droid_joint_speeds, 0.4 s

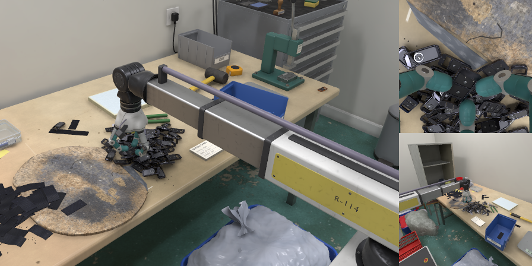R joints 0 160 170 -1 -90 0, 820 -6 70, 0 -1 -100, 100 0 0, 26, tips 0 -24 132, 16 12 130, -16 12 130. Torso joints 586. Camera 13 641 781, 55 -65 -53, -74 -67 6

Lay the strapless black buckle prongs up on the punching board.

[-0.27, 0.041, 0.040, 0.00, 0.00, 0.27, 0.92, 0.000, 0.000, 0.000, 0.000, 0.000, 0.000, 0.000, 0.000, 0.000, -0.001]
